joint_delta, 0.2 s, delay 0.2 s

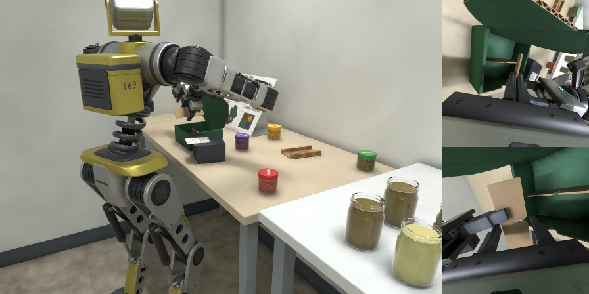R joints 65 22 -82 116 46 -59 122, 385 102 940, 31 63 -71, -31 -64 -70, 62. L joints 84 51 -96 98 128 -60 10, 418 102 952, -18 -69 -70, -31 -64 70, 2. Torso joints 422. Base. Camera -670 -822 1250, 77 54 -32, 57 -82 0

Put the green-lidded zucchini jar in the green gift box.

R523593529608547457508500 L505496496503492501507498
